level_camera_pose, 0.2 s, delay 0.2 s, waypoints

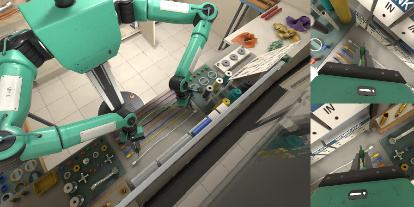R -99 758 122, 15 86 -49, -96 0 -29, 15. L 201 748 354, 44 88 -17, -38 1 -93, 15. Base. Camera 923, 0 89 45, 100 0 0
R475689281515586451404500471015 L550687339544588483462501407015 B500500500

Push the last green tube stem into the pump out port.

R486695286526586455413501451000 L545694331536589472437501422000
